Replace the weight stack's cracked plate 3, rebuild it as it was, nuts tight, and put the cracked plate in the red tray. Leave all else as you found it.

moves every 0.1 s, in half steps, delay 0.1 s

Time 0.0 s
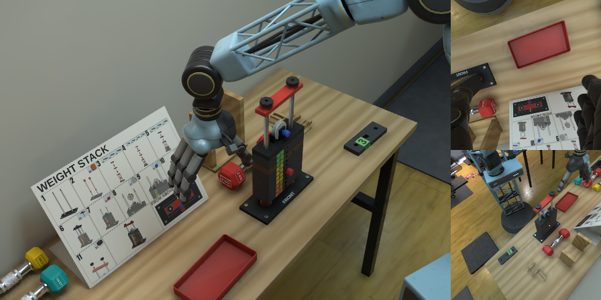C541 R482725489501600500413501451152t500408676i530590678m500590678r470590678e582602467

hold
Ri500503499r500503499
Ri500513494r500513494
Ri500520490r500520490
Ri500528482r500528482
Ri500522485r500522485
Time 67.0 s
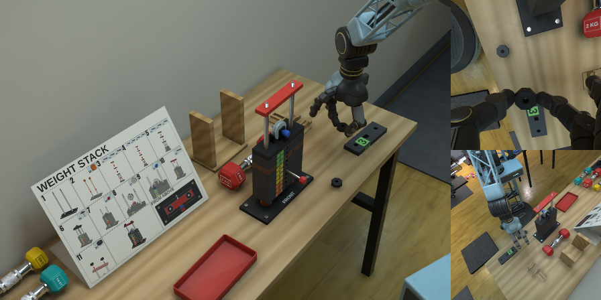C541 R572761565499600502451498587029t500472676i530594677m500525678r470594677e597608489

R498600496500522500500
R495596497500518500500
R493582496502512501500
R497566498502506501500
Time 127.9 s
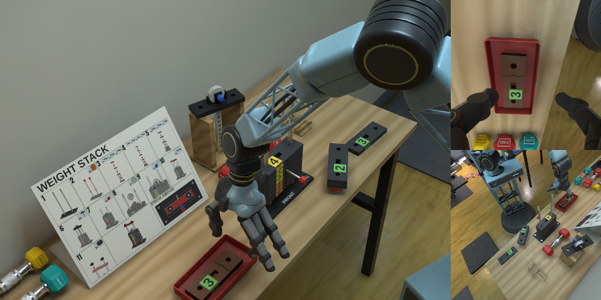C541 R498762475489598484577498437080t500450676i530624658m500553678r470624657e561606435

R589458558504502493500t500503500m500490500
R588464562504502493500t500504500m500495500
R588472566503502495500t500502500m500496500
R586478573503502495500t500515498i500498502m500479496r500495504
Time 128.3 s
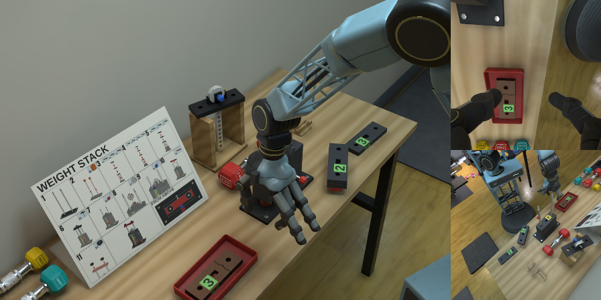C541 R517754488491599487576498435068t500453676i530624657m500545678r470625657e572599438

R584484576503502495500t500501500i500500499m500498500r500500499
R583490578505504496500t500499500m500502500r500501499
R582496579505504496500t500495500i500502498
R581500581504502493500i500505496
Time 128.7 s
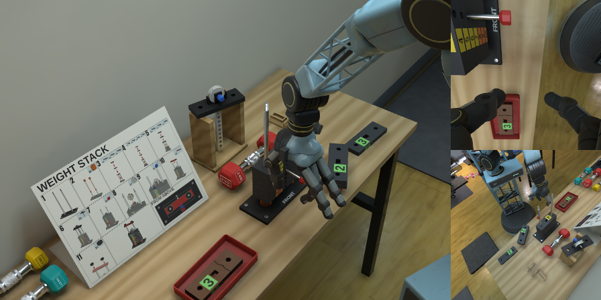C541 R535752504493599490575498434062t500456676i530620661m500541678r470625657e578597444

R577502583503502495500t500499500i500505496
R576506585505502496500
R574510586505502496500
R572514587505502496500
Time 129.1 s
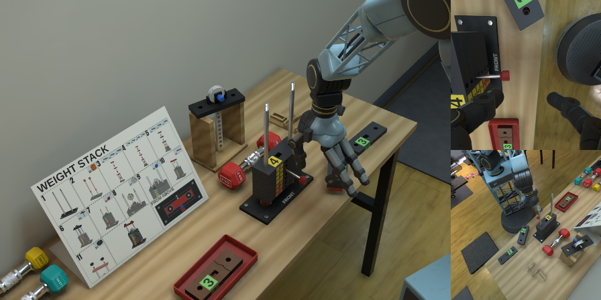C541 R551753522496600493574498433064t500455676i530624658m500542678r470625656e579599453

R569516587505504496500
R569520587
R566522588505502496500
R566526588505502496500
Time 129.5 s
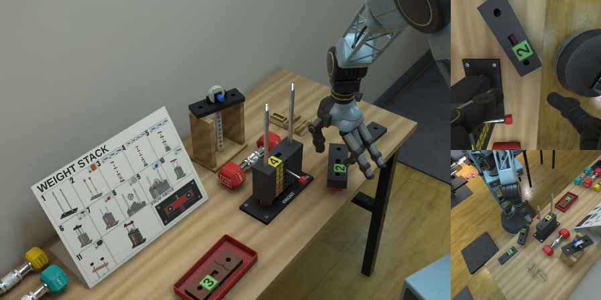C541 R564756539498600494573498432064t500455676i530624658m500542678r470625656e579602463

R563526589505502496500
R562530590505502496500
R559532591504502498500
R558534590504502498500
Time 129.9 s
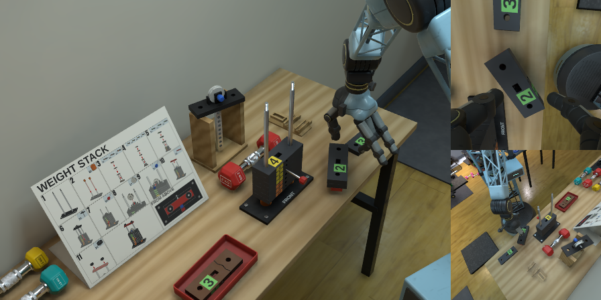C541 R578763558500600497572497431064t500455676i530624658m500542678r470625656e579610477

R558536590
R555538590503502499500
R552540591
R547540587
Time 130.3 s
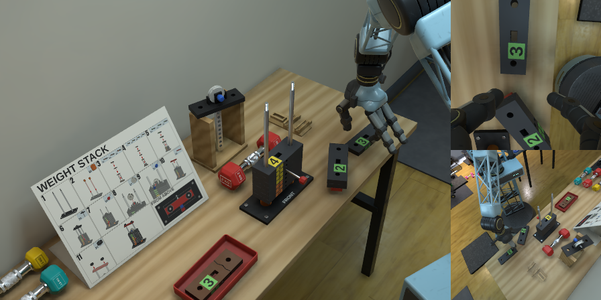C541 R590770578501600498571497430064t500455676i530624658m500542678r470625656e581620493

R543540580503500499500
R534532564
R525522546
R512510525
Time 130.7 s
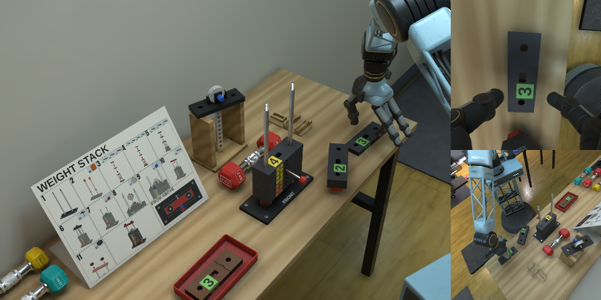C541 R599779594502600498571497430064t500455676i530624658m500542678r470625657e585634509

hold
hold
hold
R502518501
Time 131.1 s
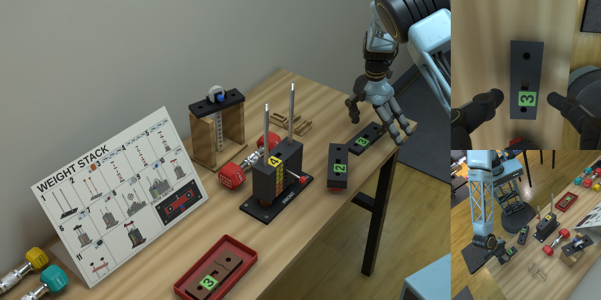C541 R599779595502600498571498430064t500455676i530624658m500542678r470625657e585634509

R502538501
R502546501
R502542501t500502500i500501499m500499500
R500534500m500496500r500499501
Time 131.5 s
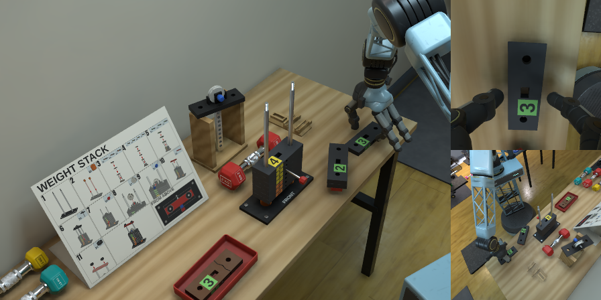C541 R599787596502600498571498430064t500455676i530623658m500542678r470625657e585640513

R501526498t500507499i500498501m500489498r500495505
R500514500t500501500i500502498m500498500r500500501
Ri500504497m500502500
Ri500505496m500506501r500502498
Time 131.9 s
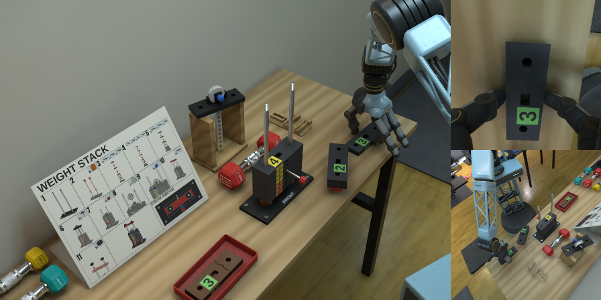C541 R599791596501600499571498430057t500458675i530621660m500538678r470624658e585641514

Rt500501501m500499501
Rt500504501m500495501
Rt500508500m500491500
Rt500510500m500495500
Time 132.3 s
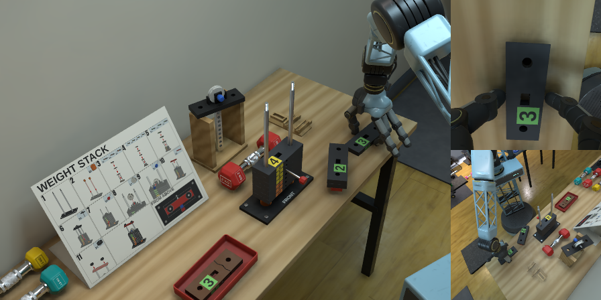C541 R599791596501600499571498430054t500459676i530624657m500537678r470622659e585641514

Rt500501500m500499500
Rt500511497i500498502m500482495r500501499
Rt500522494i500494505m500465488r500497502
Rt500531490i500493506m500453480r500493505
R501504498t500530490i500492506r500492506
